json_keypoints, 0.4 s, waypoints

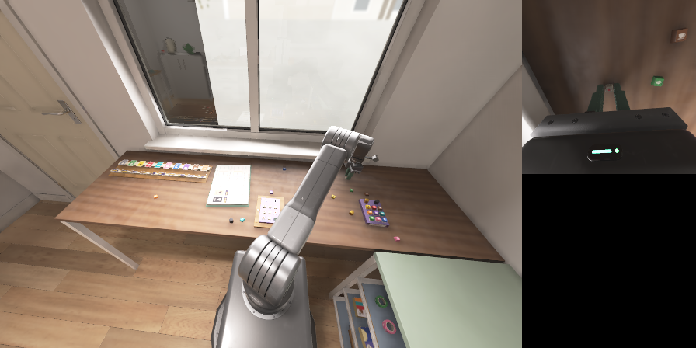R 672 -427 23, 1 0 -100, -100 1 -1, 19. Base. Camera -86 6 739, 71 7 -70, 10 -100 0
{"arm": {"points": [671.2, -427.1, 143.5, 691.3, -427.0, 23.6, 652.4, -426.7, 23.4]}, "base": [0.0, 0.0, 0.000]}

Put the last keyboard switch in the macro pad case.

{"arm": {"points": [671.1, -427.1, 143.2, 681.6, -426.9, 23.3, 661.6, -426.7, 23.2]}, "base": [0.0, -0.1, 0.000]}
